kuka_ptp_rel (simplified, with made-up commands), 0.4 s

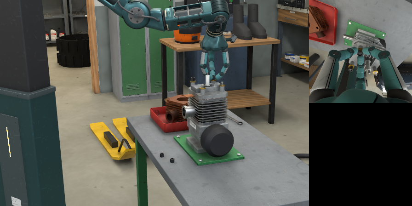R joints 59 45 53 41 -101 90, 408 -412 259, 0 0 -100, -78 -62 0, 14, tips 0 -17 153, 13 8 152, -13 7 152. Torso joints 828. Base. Camera -1030 -1164 664, 78 55 -30, 57 -82 -3

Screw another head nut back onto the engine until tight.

PTP_REL {A1 -0.91, A2 -8.75, A3 16.83, A4 -5.65, A5 14.82, A6 31.78}
GRIP(0.0)
SET_thumb({thumb_x 0.0, thumb_y 11.7, thumb_z -5.5})
SET_index({index_x -14.2, index_y -8.1, index_z -8.1})
SET_middle({middle_x 14.3, middle_y -7.7, middle_z -7.2})
